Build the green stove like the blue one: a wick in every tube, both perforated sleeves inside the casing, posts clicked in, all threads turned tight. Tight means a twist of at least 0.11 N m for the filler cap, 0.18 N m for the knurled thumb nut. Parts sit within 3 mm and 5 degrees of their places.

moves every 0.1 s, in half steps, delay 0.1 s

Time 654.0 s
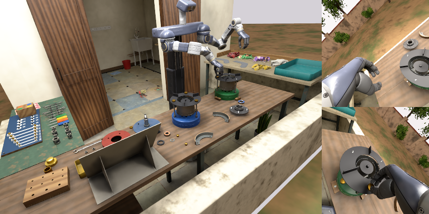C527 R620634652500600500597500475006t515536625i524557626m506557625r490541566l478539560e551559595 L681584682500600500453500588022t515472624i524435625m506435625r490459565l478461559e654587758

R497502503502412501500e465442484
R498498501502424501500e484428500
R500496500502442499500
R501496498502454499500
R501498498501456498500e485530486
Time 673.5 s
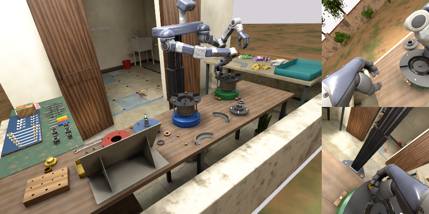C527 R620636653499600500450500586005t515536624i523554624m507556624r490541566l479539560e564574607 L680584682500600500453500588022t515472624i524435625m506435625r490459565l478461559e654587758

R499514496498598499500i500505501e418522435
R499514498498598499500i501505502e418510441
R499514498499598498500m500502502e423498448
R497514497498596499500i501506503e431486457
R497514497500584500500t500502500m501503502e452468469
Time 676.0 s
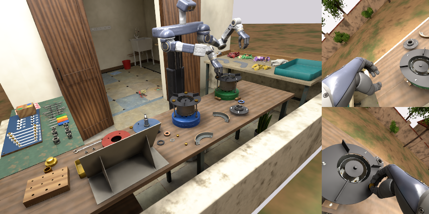C527 R620635653499600500544500410006t516538624i524558626m506560627r490541566l479539560e569568612 L681584682500600500453500588022t515472624i524435625m506435625r490459565l478461559e654587758

Rt499498500m500501500
hold
R498500499500480500500m500499499
R498496499502442501500e469474461
R498494501502416499500m500498499
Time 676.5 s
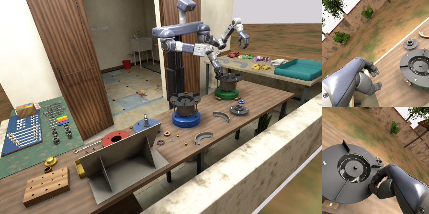C527 R620635653500600500554500416007t515537624i523557625m506560627r490541566l479539560e566565608 L681584682500600500453500588022t515472624i524435625m506435625r490459565l478461559e654587758

R496496501501406498500m500498498e436470437
R496498501500406500500m500498499e435468441
R496498501500406500500e434464451
R496500501502408501500
R498498501502410501500e451452473
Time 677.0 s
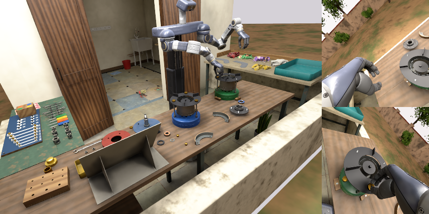C527 R620635652499600499599501486005t515537624i523557625m506557626r490541566l479539560e550557594 L680585682500600500453500588022t515472624i524435625m506435625r490459565l478461559e654587758

R498498501502418499500e478428496
R498498499502438499500
R500496500501452498500
R502496501501456498500
R500498500501456498500e479562478
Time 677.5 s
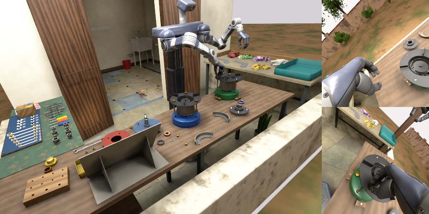C527 R620634653499600499588501547005t515537624i523557625m506557626r490541566l479539560e546546593 L681584682500600500453500588022t515472624i524435625m506435625r490459565l478461559e654587758

R498500501500448500500e469616469
R496500501500440500500e477638486
R496500499500434500500
R496500499500424500500
R499500502501412498500
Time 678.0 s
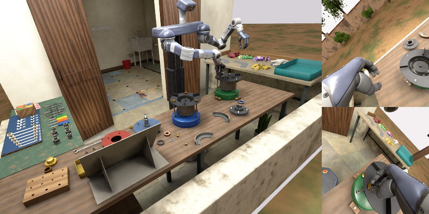C527 R620634652499600500552500585005t515537624i523557625m506557626r490541566l479539560e544572591 L680584682500600500453500588022t515472624i524435625m506435625r490459565l478461559e654587758

R499500504501406498500
R498500501500404500500e575500551
R496498499498404499500
R496498499498406499500e578482566
R496502501500406500500e575476574
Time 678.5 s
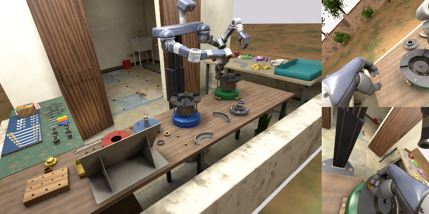C527 R620635652500600500468500595005t515537624i523557625m506557626r490541566l479539560e563574606 L681584682500600500453500588022t515472624i524435625m506435625r490459565l478461559e654587758

R498506501500412500500
R498512501498444499500
R496518499498486499500
R495514497498536499500
R495514495498576499500
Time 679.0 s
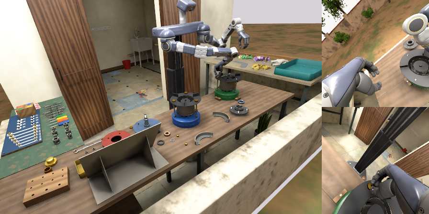C527 R620636653500600500429499570004t515537624i523555625m506556625r490541566l479539560e570573613 L681584683500600500453500588022t515472624i524435625m506435625r490459565l478461559e654587758

R497514495498594499500i501503501
R497514495498598499500e422520429
R497514495498598499500i501504502m500502501e418510435
R497514495498596499500t501501500i501505502e418506443
R495514497500596500500e427500454
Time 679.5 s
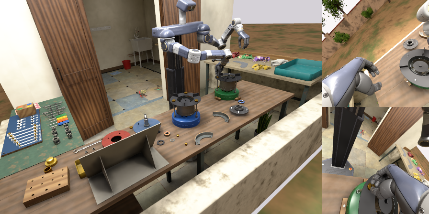C527 R620636653500600500506500600004t514536624i523554624m506556625r490541566l479539560e550576596 L680584682500600500453500588022t515472624i524435625m506435625r490459565l478461559e654587758

R495514497500594500500m501502502e436482460
R496514499500582500500t502501500i501507503e464460474
R496514499500568500500m501503502e490420485
R494514498500560500500i501508503e514392502
R494516498500554500500i501509502e525396515
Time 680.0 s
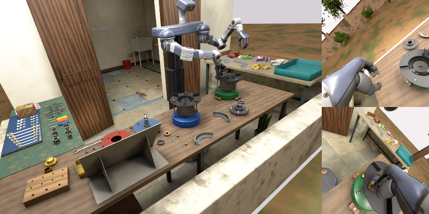C527 R620636652500600500572500570004t515536625i523554625m507556625r490541566l479539560e543559590 L680584682500600500453500588022t515472624i524435625m506435625r490459565l478461559e654587758

R494516500499546502500t501502499i501510502e532408527
R494516500499542502500i502510503m500504502e530438527
R494514500499542502500i502511503e517482513
R493514502501544502500m500505502e505526497
R493516502501560502500i502512503e506562493
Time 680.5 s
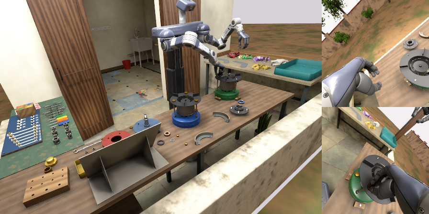C527 R620636652500600499594500535005t515536624i523554624m506556625r490541566l479539560e548546594 L680584682500600500453500588022t515472624i524435625m506435625r490459565l478461559e654587758

R493514502502578501500t501503499e516576500
R495514503500590500500i503513503e536568514
R497514503500594500500i503513504e557558534
R497514503502596501500i503513504m500504503e564550548
R499514504502596501500i503514504e566548557
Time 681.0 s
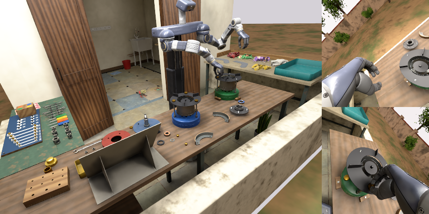C527 R620636652501600499592499462005t515536624i523555624m506558625r490541566l479539560e558561600 L680584682500600500453500588022t515472624i524435625m506435625r490459565l478461559e654587758

R499514502501596502500t500502500e564546565
R498514501502592501500i502509502e555542564
R495506505502564501500t501504499i499493498e534524542
R495496505t503505499i498490497
R495494503t503505499
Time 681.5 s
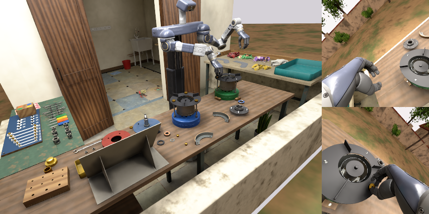C527 R620636652500600499544499410010t514536624i525562627m506558626r490541566l479539560e569568612 L681585682500600500453500588022t515472624i524435625m506435625r490459565l478461559e654587758

Rt501501500
Rt499498500m500501500
Ri500499500m500498499
Rm500497498
R498498501500470500500m500497498
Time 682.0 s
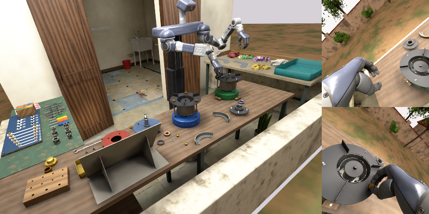C527 R620635653500600500544500410006t515537624i524557625m506560627r490541566l479539560e569568612 L681584682500600500453500588022t515472624i524435625m506435625r490459565l478461559e654587758

R498494501500432500500e464472455
R496494499501410498500
R494498498501406498500e434466437
R496498501500406500500
R498498501502406501500e432462451
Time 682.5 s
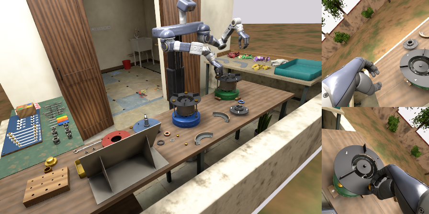C527 R620635652500600499591500458006t515537624i524557625m506557625r490541566l479539560e555560597 L681584682500600500453500588022t515472624i524435625m506435625r490459565l478461559e654587758

R498500501502408501500
R496500501502410501500e463444484
R498498501502424499500e484430500
R500496500503444497500
R500496500501456498500
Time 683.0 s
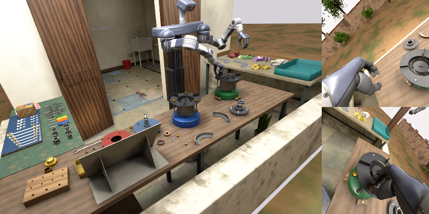C527 R620635652499600500594501534006t515537624i524557625m506557625r490541566l479539560e547545594 L681584682500600500453500588022t515472624i524435625m506435625r490459565l478461559e654587758

R500498500501458498500e490520491
R500500500500454500500e478574475
R496500501500446500500e470622473 Le501500498
R496498501500440500500e478634488
R496500499500434500500
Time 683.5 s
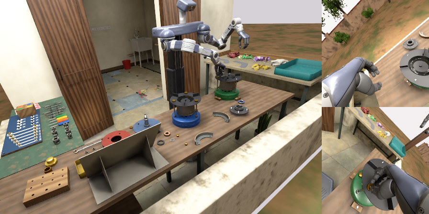C527 R620635652500600500570500571006t515537624i524557625m506557625r490541566l479539560e542566590 L681584682500600500453500588022t515472624i524435625m506435625r490459565l478461559e654587758

R496500499500420500500
R499498502501410498500
R499500504501406498500e569518545
R498500501498404499500
R496498499498404499500e581492563
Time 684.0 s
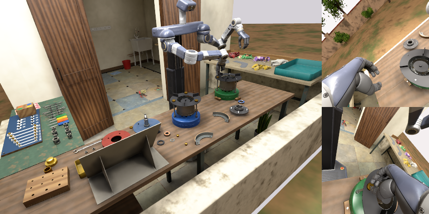C527 R620635653500600501500499600006t515537624i524557625m506557625r490541566l479539560e555575600 L681584682500600500453500588022t515472624i524435625m506435625r490459565l478461559e654587758

R496500501500406500500
R496502501500406500500e575482576
R496506499498418499500
R498512499498452499500
R496518499498496499500
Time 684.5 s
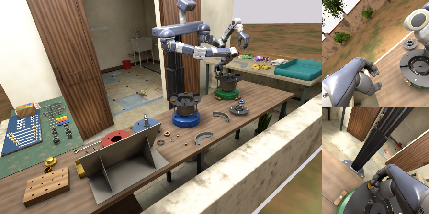C527 R620636653500600500428499569006t515537624i524557625m506557625r490541566l479539560e572573616 L681584682500600500453500588022t515472624i524435625m506435625r490459565l478461559e654587758

R495514497498546499500
R497514495499580498500i500502501e445516436
R499514496498594499500t500500501m500501501e430518430
R499514496498598499500i500504502e423518432
R499514498500598500500e418514437
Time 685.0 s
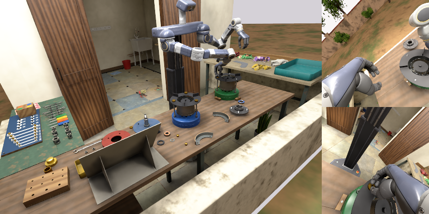C527 R620636653499600500474500596004t515536624i523554624m506557624r490541566l479539560e558576602 L680584682500600500453500588022t515472624i524435625m506435625r490459565l478461559e654587758

R497514497500598500500i500505502e421508446
R497514497498596499500e427494454
R497514497498592499500t501500499i501506502m500502501e445478465
R496514499501578498500i501507502m501502502e467450475
R496514499501566498500e497410489
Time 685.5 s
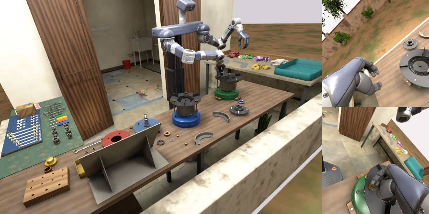C527 R620636653500600500556500583004t515536624i523554624m506556624r490541566l479539560e542569590 L680584682500600500453500588022t515472624i524435625m506435625r490459565l478461559e654587758

R496514499500560500500i502508503e517388505
R496514499499552502500i502509503m500504502e530396520
R494514498499544502500t500502500i502510503e533414530
R494514498499542502500i502511503
R494514500501540502500i502512504m500505503
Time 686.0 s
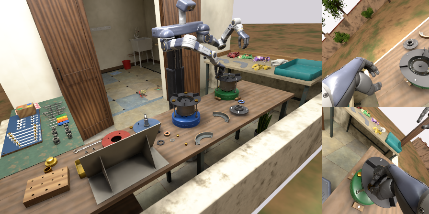C527 R620636653500600500588500548004t515535624i523554624m506555625r490541566l479539560e548544595 L680584682500600500453500588022t515472624i524435625m506435625r490459565l478461559e654587758

R494516500501544502500t500502500
R494516500499562502500t500503500i502513504m500505503
R494516500500580500500i503514503e517574498
R496516501500590500500i503515503m500506502e537568516
R498516501502594501500e557558536
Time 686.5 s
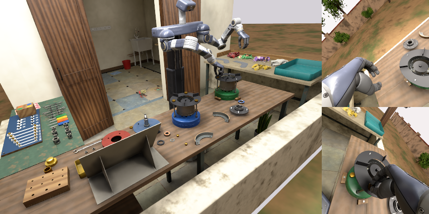C527 R620636652501600500600499494004t515537625i523555625m506556625r490541566l479539560e552556595 L680584682500600500453500588022t515472624i524435625m506435625r490459565l478461559e654587758

R498514501502596501500t501502499i503514503e565550551
R498514501501596502500i503515504m501505503e567546559
R498514501501596502500t502501499i503515503e564544565
R495512503502592501500i499496499e554538562
R495504505500560500500i498489498
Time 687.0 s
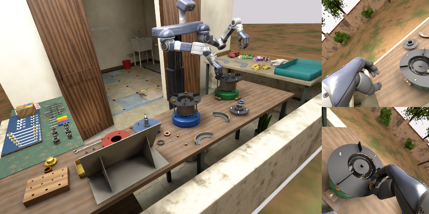C527 R620636652500600499560500420013t512535625i526569628m506557624r490541566l479539560e568566610 L681585682500600500453500588022t515472624i524435625m506435625r490459565l478461559e654587758

R493494504502524501500t504505499i498490498
R493494502t503504499
Rt500500501
Rt499498501m499497499
Rm499496498
